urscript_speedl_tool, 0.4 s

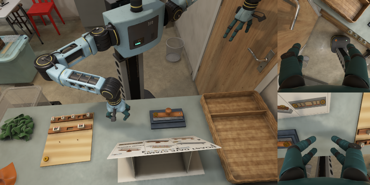R -129 703 392, 1 100 1, -100 1 1, 37, tips 18 -27 131, 19 27 131, -19 27 131, -19 -27 131. L 506 515 778, 0 100 0, -84 0 -55, 112, tips 19 66 131, 19 -66 131, -19 -66 131, -19 66 131. Base. Camera 863, -4 80 60, 100 5 0

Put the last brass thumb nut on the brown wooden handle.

speedl(in_tool([0.091, 0.220, -0.010, 0.00, 0.01, 0.16]), a=5) # right
rq_move(170) # right
set_thumb([0.000, 0.000, 0.000]) # right
set_index([0.000, 0.000, 0.000]) # right
set_middle([0.000, 0.000, 0.000]) # right
set_ring([0.000, 0.000, 0.000]) # right
speedl(in_tool([0.000, 0.001, 0.000, 0.00, 0.00, 0.00]), a=5) # left
rq_move(0) # left
set_thumb([0.000, 0.000, 0.000]) # left
set_index([0.000, 0.000, 0.000]) # left
set_middle([0.000, 0.000, 0.000]) # left
set_ring([0.000, 0.000, 0.000]) # left
set_base([0.000, 0.000, 0.000])
